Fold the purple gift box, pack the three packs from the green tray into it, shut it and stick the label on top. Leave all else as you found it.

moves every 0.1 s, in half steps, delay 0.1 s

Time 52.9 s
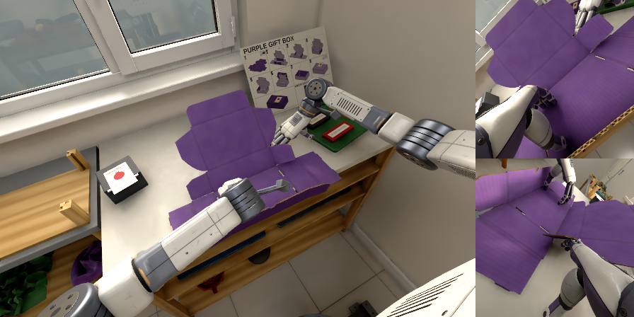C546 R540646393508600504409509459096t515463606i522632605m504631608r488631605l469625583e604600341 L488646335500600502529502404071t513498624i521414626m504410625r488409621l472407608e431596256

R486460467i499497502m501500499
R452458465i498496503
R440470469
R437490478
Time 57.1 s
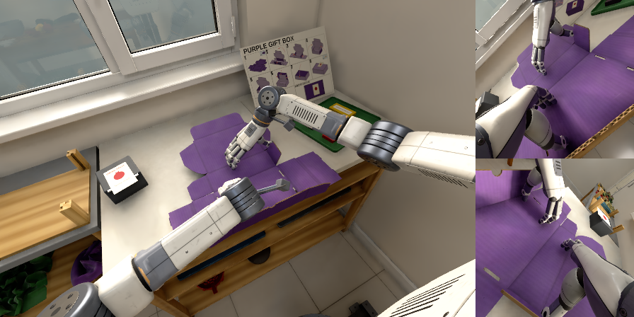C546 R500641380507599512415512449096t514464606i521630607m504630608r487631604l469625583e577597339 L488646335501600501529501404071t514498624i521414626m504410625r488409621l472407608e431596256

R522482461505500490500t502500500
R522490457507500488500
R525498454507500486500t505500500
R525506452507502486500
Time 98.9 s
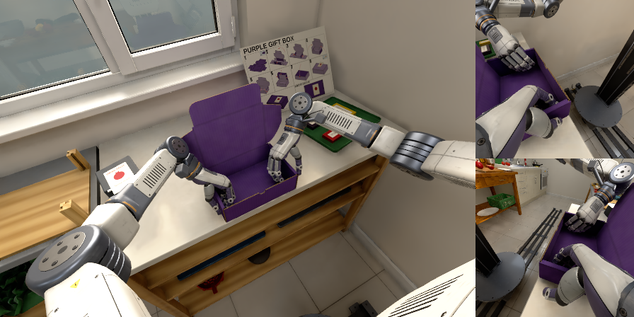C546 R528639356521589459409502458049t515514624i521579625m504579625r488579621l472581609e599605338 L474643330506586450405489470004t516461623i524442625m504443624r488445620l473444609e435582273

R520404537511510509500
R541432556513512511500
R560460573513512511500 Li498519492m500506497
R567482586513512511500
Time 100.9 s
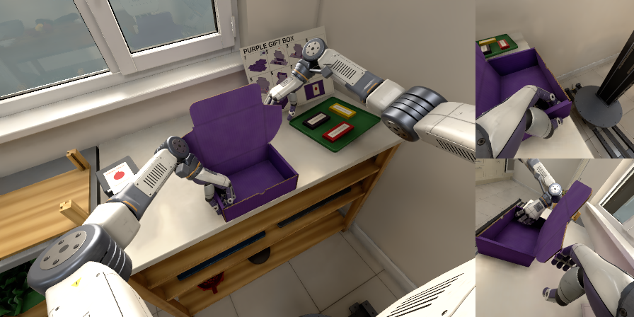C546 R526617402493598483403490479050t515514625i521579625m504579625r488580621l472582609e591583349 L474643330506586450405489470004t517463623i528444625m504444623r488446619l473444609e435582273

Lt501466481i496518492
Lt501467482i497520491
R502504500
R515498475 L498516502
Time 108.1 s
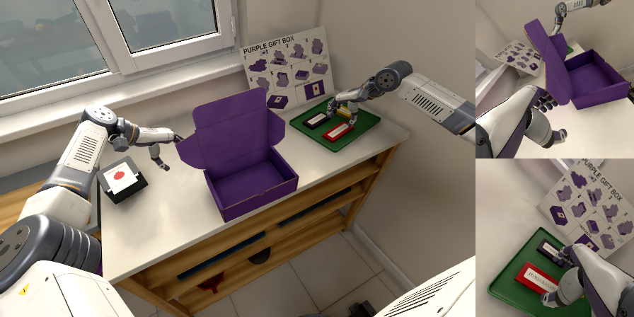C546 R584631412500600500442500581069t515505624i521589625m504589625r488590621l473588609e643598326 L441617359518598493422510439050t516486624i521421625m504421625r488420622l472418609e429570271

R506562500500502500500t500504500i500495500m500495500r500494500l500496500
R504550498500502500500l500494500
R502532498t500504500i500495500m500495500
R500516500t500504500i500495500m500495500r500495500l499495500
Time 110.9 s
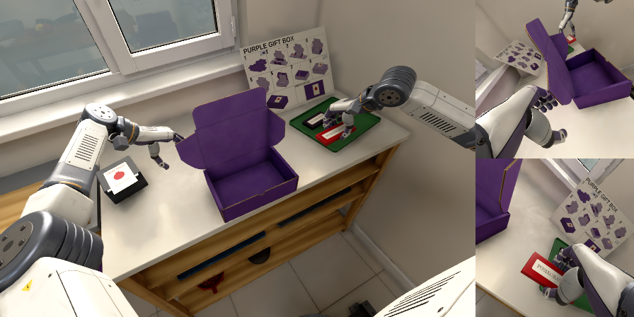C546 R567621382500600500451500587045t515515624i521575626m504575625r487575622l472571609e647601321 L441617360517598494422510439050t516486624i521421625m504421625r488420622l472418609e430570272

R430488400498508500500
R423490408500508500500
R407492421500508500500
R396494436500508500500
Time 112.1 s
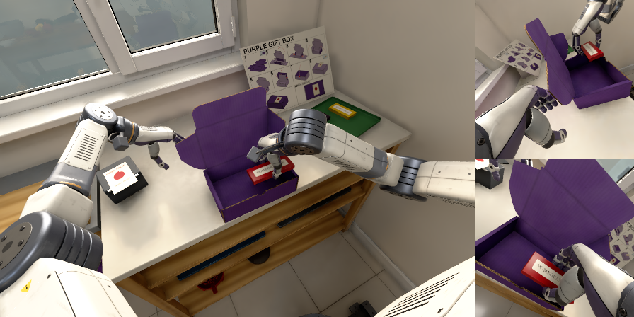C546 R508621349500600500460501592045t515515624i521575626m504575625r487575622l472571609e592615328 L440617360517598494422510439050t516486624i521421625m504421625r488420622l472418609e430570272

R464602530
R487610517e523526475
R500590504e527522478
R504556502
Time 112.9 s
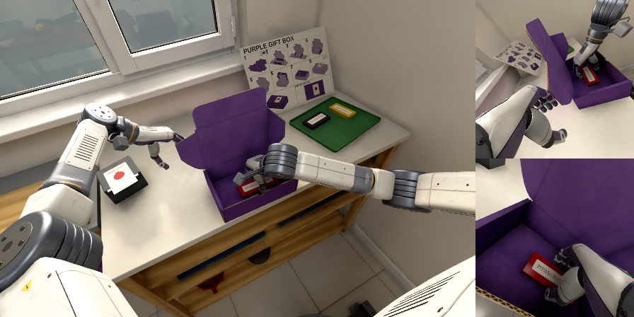C546 R501645354500600500460500592045t515515625i521575626m504575625r487575622l472571609e591620322 L441617360517598494422510439050t516486624i521421625m504421625r488420622l472418609e430570272

Rt500497500i500503500m500503500r500503500l500504500
Rt500496500i500505500m500505500r500506500l500506500
Rt500494500i500508500m500507500r500508500l500514500
Rt500497500i500506500
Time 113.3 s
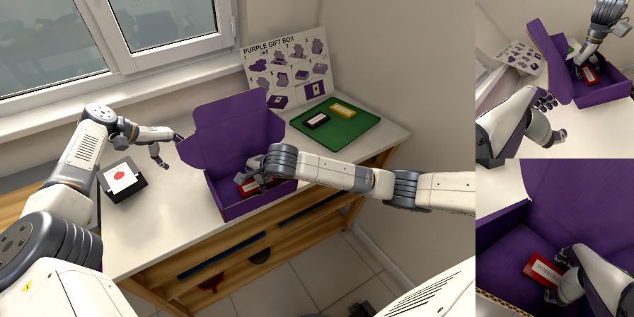C546 R501645354500600500460500592053t515511625i521579626m504579625r487579622l472576609e591620322 L441617360517598494422510439050t516486624i521421625m504421625r488420622l472418609e430570272

Rt500499500l501507500
R500502500t500501500 L502500496
R500510500 L512496473500502500500
R500516498 L521492451500504500500
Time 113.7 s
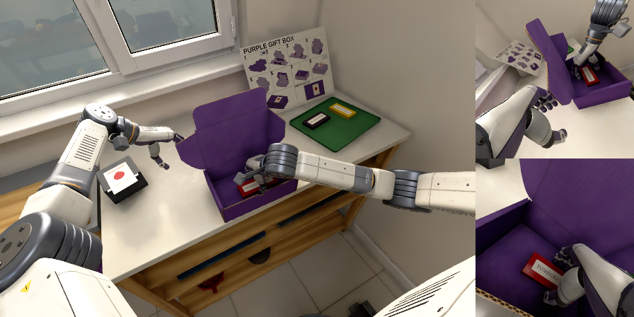C546 R501645354500600500460500592059t515509625i521584626m504583625r487584622l473586609e591620322 L441617359517598494422510439050t516486624i521421625m504421625r488420622l472418609e430570272

R502516498 L521494445502500498500
Rt500501500 L517500453506494496500e464506432
R502516498500500498500 L518508459510490495500
Ri500499500 L526510458512486495500
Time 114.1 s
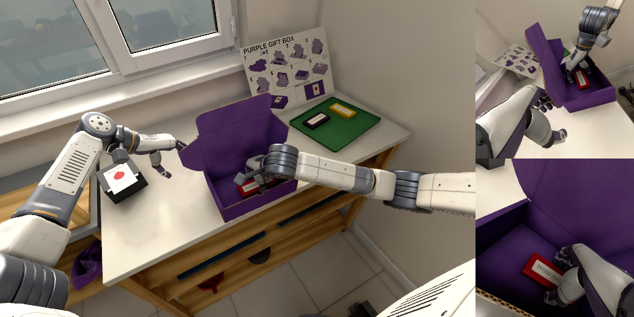C546 R501645354499600500460500592059t515509625i521584626m504583625r487584622l473586609e592620322 L445616349518598497423513438051t516486624i520420625m504421625r488420622l472418609e423571260

R502516498m501501501 L532508458512478495500i501501500
L538504464514472495500
Rt501502500 L539502474514472497500
L535500484512476499500i502499500
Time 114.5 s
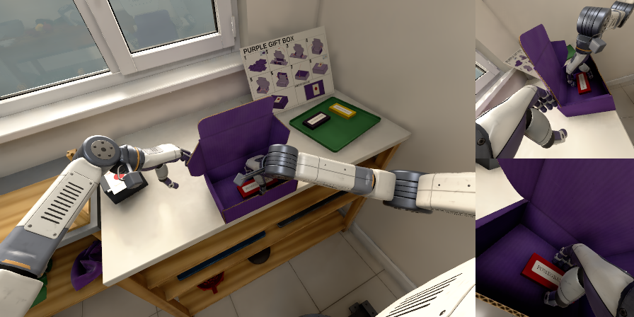C546 R501645354499600500460500591059t514508624i521583626m504582625r487584622l473586609e592620322 L451617342520598509434520428050t516486624i520422625m504421625r488420622l472418609e417573244

Rt502503500i500501500 L531500490508480500500
Rt502504500 L530500492508482500500
Rm500503501 L520500497i502497500
L510500499
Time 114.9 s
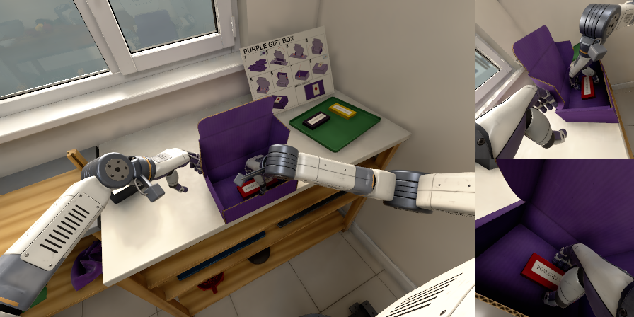C546 R501646354499600500460499591059t514508624i521583625m504582625r487584622l473586609e592620322 L457617340518597518445525421049t516486624i521423625m504421625r488420622l472418609e415572235

Rt502505500
Ri500501500 L502502504500500500500i501497500
Rm500503501
Rt503505500
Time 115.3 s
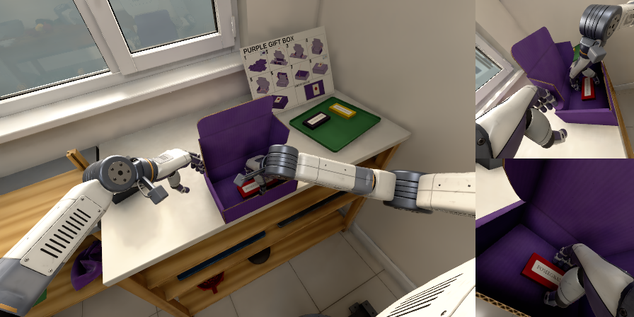C546 R501646354500600500460499591059t514509624i521583625m504583625r487584622l473586609e592620322 L457617339518597519445526420050t516486624i521421625m504421625r488420622l472418609e414572234

hold
Rt503506500
Rm500503501 L506502506500496500500
L518500505502486502500
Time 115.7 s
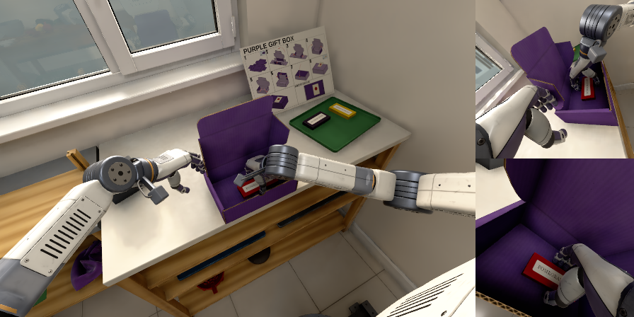C546 R501646354500600501459499591058t515510624i521583625m504583625r487584622l473586609e592620322 L457617339518596519446526420050t516486624i521421625m504421625r488420622l472418609e414572234

Rm500504501 L526500504504480502500i500498500e496484494
Ri499501499 L530500504504478502500
L531500508504476502500
L531498512504476502500
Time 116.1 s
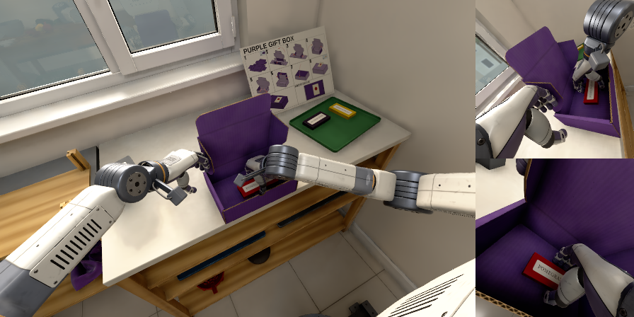C546 R501646354500600500460499591058t515510624i521584625m504583625r487584622l473586609e592620322 L462616339515596523457528414050t516486624i521421625m504421625r488420622l472418609e414570232

Ri500500501 L529496516504476502500
L529498518502476502500
L527498520502476502500
L525498525502476502500i500501500
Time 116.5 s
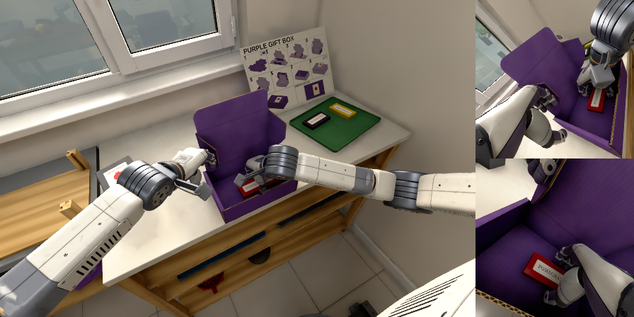C546 R501646354500600501460499591058t515511624i520584626m504584625r487584622l473586609e592620322 L467616341510596528472529409051t516486624i521419625m504421625r488420622l472418609e414571234

Ri501499500m499503501 L522496527502478502500
L520498527502478502500
L513498521500482502500i500501500m501498500
Rt502502501m500504501r500501500l500501500 L507500514500490502500
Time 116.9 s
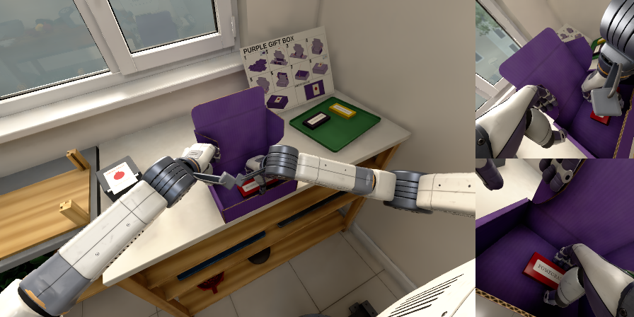C546 R501646354500600501460499591058t515511624i521584626m504584625r487584622l473586609e592620322 L472615345505595530486531406050t516486624i521420625m504422625r488420622l472418609e417577239

R502502500t502495501i500507500m500511501r500507500l500507499 L490502503498508502500
R502482500t502494500i500508499m500513500 L471506488498526500500m500496500
R500460500t501492500i500506500m499512500 L457506476496536498500
R500442498t499495500i500501500m500501500 L452506471496540498500m500499500
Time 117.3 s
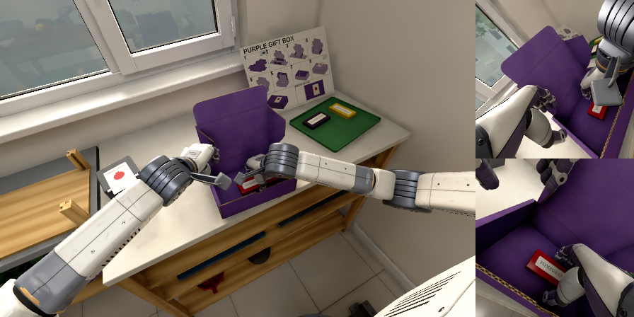C546 R502644354500600500460500591071t517507625i521590625m504594626r487590622l473592608e591620322 L469616344507596529478530407051t516486624i521421625m504420625r488420622l472418609e416576239

R504426492t498498500m500496500 L455498479496540496500
R511408489m500495500e482474527 L459492492494538494500m500501500
R529406480e495476526 L462486502494536492500m500501500
R558426469m500498500 L464484506493536490500
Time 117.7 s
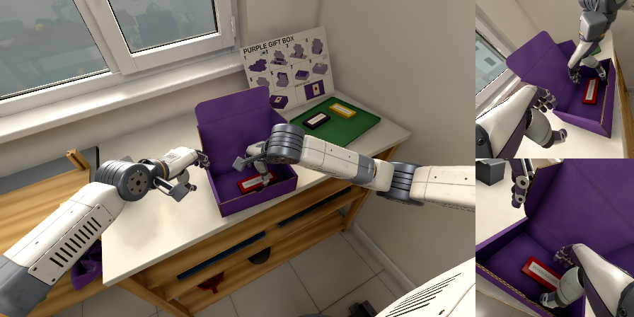C546 R503628352500600500460500592073t515504625i521590625m504592626r487591622l473593608e588617326 L460615340516596522455527415051t516486624i521421625m504420625r488420622l472418609e413568233

R586454471 L464482504493538490500m500501500e505508526
R604476492 L466482504493538490500e508510536
R611494520 L468482506496538492500e509504546
R610502538 L469482510494536492500e513506553
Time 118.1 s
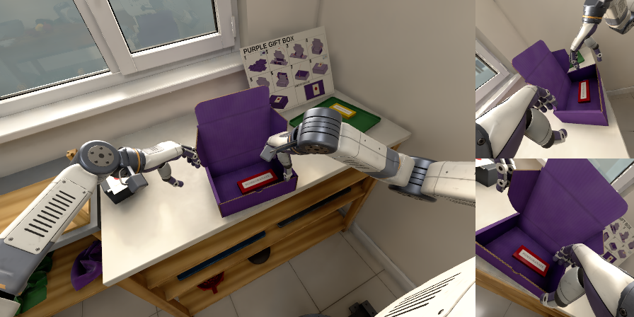C546 R520619348500600500460499592072t515504625i521590625m504590626r487591622l473593608e597616328 L454611341527595513437527427050t516486624i521421625m504420625r488420622l472418609e414569238

R607504548 L467480514494536492500e518504561
R603502552500498500500 L469480516494536492500e522500573
R594506563500494498500 L471480516494536492500
R579508578500492500500 L475478519494536492500
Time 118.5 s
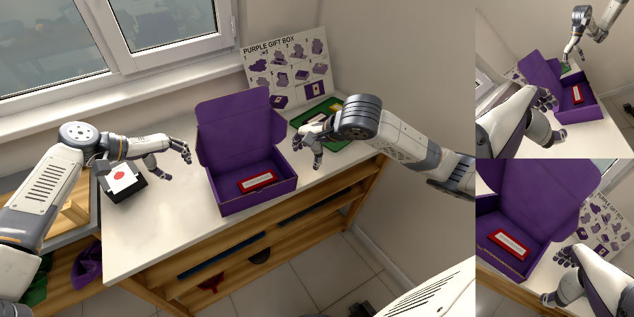C546 R541619358500600500459500591072t515504625i521590625m504590626r487591622l473593608e620614326 L448607343534594501423529444050t516486624i521421625m504421625r488420622l472418609e418570249

R560514595500492500500 L481482515494528494500
R544516606500494500500 L490492509
R534516610500494500500 L496500500498504500500
R528514609500494500500 L498502498
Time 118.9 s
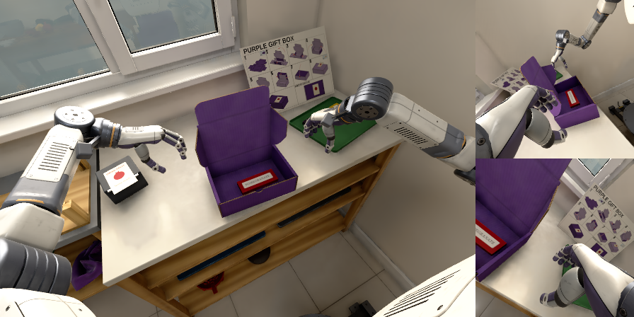C546 R552622377500600500454500589072t515504625i521590625m504590626r487591622l473593608e633608325 L445604345537593493416530455050t516486624i521421625m504421625r488420622l472418609e423568263

R528516611502492500500
R530516612502492500500
R530518612500492500500
R528518611500494500500
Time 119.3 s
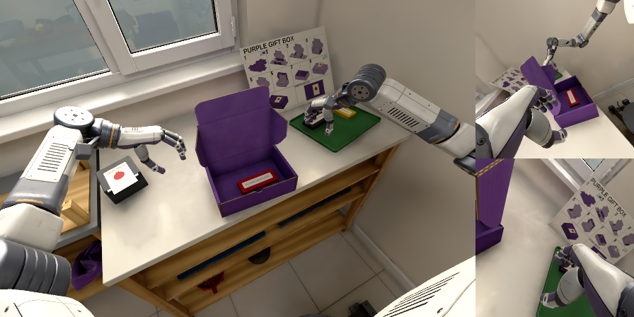C546 R559625398500600500449501586072t515504625i521590625m504590626r487591622l473593608e633604329 L445604345537593493416530456050t516486624i521421625m504421625r488420622l472418609e423568263

R528518609502494500500
R528516609502492500500
R528516611502492500500
R526518611502492500500
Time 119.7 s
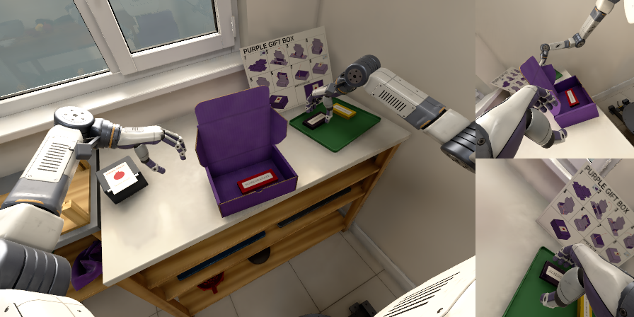C546 R565628420500600499445501584072t515504625i521590625m504590626r487591622l473593608e627600335 L445604345537593493416530455050t516486624i521421625m504421625r488420622l472418609e423568263

R521514583 L500500500
R508506542
hold
hold
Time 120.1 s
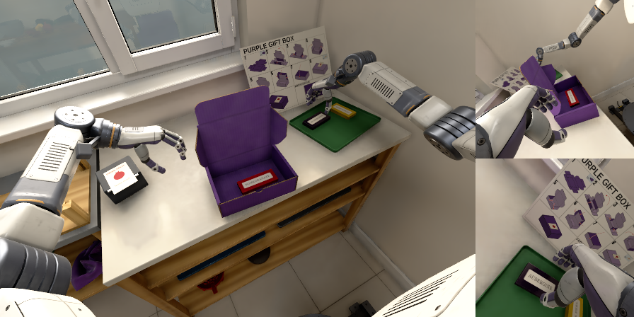C546 R569630434500600500443500582072t515504625i521590625m504590626r487591622l473593608e618594342 L445605345537593493416530455050t516486624i521421625m504421625r488420622l472418609e423568263

hold
R500502500
hold
R500502502
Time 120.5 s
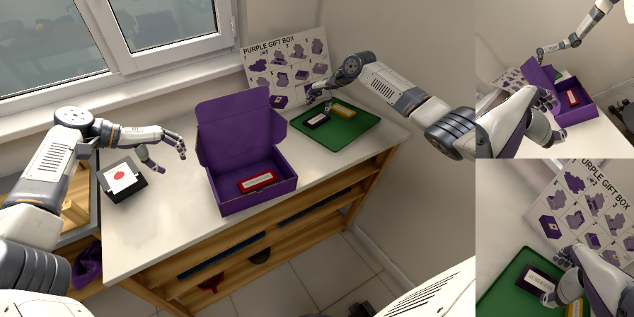C546 R568630434500600500443500582072t515504625i521590625m504590626r487591622l473593608e618594342 L445604345537593493416530455050t516486624i521421625m504421625r488420622l472418609e423568263

L500500500
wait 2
R502526498
R504550496
R508566496498500500500
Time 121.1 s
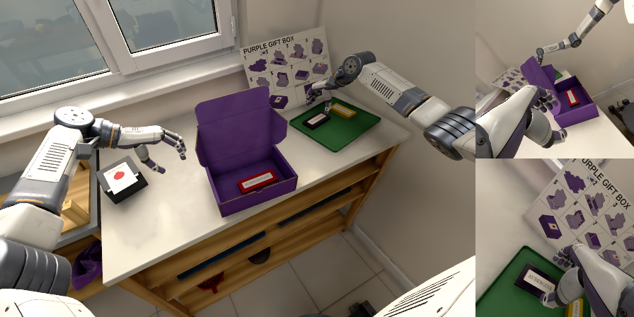C546 R568631434500600500443500582072t515504625i521590625m504590626r487591622l473593608e618594342 L445604345537593493416530455050t516486624i521421625m504421625r488420622l472418609e423568263

R506558498t500503500i500495500m500495500r500495500l500493501
R506548498l500492501
R502532498t500503500i500495500m500495500r500495500l500493501
Rt500503500i500495500m500495500r500495500l500495500 L498500500
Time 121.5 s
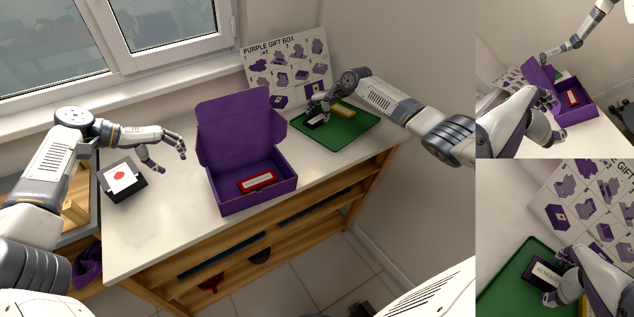C546 R570643433500600499443501582066t515505625i521587625m504587626r487587622l473586609e617598340 L445604345537593493416530455050t516486624i521421625m504421625r488420622l472418609e423568263

Rt500503500i500495500m500495500r500495500l500495500
R500502500t500503500i500495500m500495500r500495500l500495500
Rt500504500i500495500m500495500r500495500l500495500
Rt500504500i500495500m500495500r500495500l500495500
